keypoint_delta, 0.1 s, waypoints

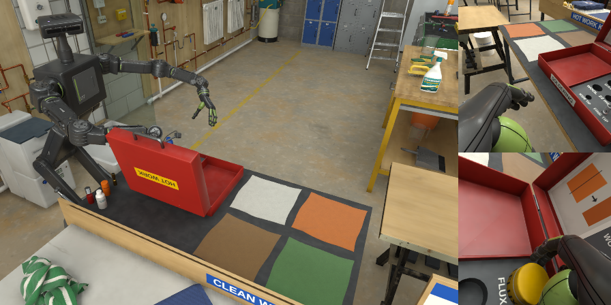R -261 931 1155, 1 100 1, 45 0 -89, 67, tips 15 6 125, 24 88 125, 7 88 126, -10 41 64, -22 40 57. L -139 848 1571, -36 79 -50, -83 -2 56, 96, tips 15 12 123, 21 -106 124, 4 -106 125, -13 -107 122, -28 -104 102. Base. Camera 996, 0 56 83, 100 -1 0

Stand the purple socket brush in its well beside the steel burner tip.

R500477500501500497497500505t500500500i500501500m500500500r500500501l501499503 L499500499 B500500500
